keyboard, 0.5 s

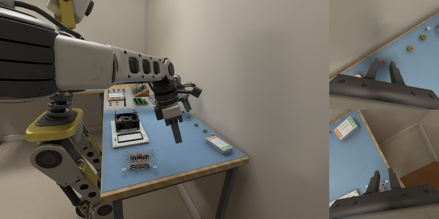R 51 246 411, 29 96 2, 9 0 -100, 25. L 174 338 910, 45 87 -21, -43 0 -91, 31. Base. Camera 399, 2 36 93, 100 -5 0

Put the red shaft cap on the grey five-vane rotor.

L> d1 f3 w1
